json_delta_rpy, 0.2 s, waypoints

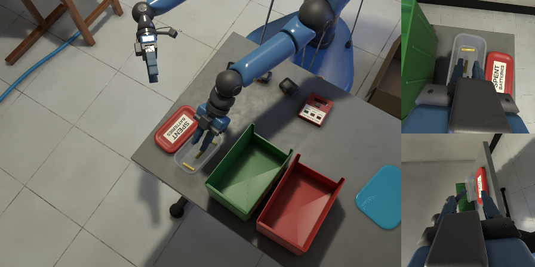R 692 -222 112, 68 70 -21, -2 -27 -96, 59. L 790 36 82, 65 -6 -76, -10 -100 0, 24. Camera 1098 399 1249, -26 -30 -92, -59 80 -9

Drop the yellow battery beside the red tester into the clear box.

{"right": {"position": {"x": -0.2, "y": 0.1, "z": 0.2}}, "left": {"position": {"x": -25.4, "y": 1.8, "z": 29.6}, "grip": 0.64}}
